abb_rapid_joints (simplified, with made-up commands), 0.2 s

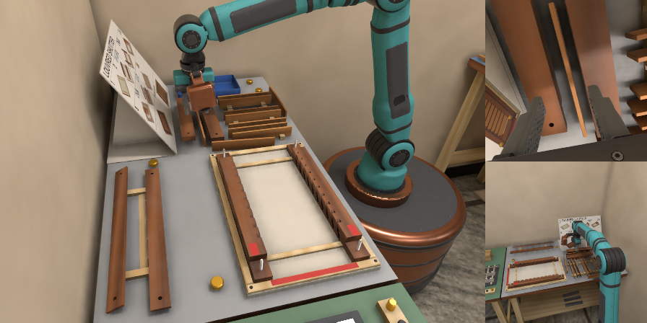R joints -3 13 93 1 75 -91, 777 37 79, -1 1 -100, -100 -7 1, 48. Camera 793 966 607, -13 -77 -62, -99 16 2
MoveAbsJ [-2.7,12.7,92.9,0.7,74.6,-91.2], v10, fine, tool0;
g_MoveTo 47.7;

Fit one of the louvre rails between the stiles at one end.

MoveAbsJ [0.0,15.5,89.9,0.3,74.5,-93.8], v300, fine, tool0;
